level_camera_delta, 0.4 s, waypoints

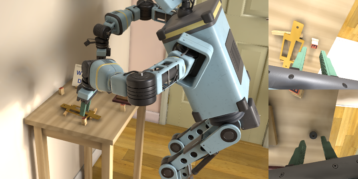R -135 804 1766, 0 100 1, 2 -1 100, 39. L -172 793 1303, -18 98 7, -30 2 -95, 34. Base. Camera 863, 2 46 89, 100 -5 0

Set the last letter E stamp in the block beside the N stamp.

R500500500 L497502498499501500500 B500500500
